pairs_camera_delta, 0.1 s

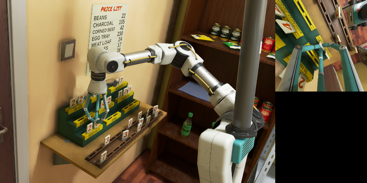R -184 127 1112, -12 89 43, 1 44 -90, 1, tips 0 -6 198, 9 5 199, -4 1 199. Base. Camera 711, 17 -89 -43

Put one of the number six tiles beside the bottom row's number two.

position x=-1 y=+2 z=+1 grip=-1 thumb thumb_x=+0 thumb_y=-1 thumb_z=+0 index index_x=+1 index_y=+0 index_z=+0 middle middle_x=-1 middle_y=+0 middle_z=+0
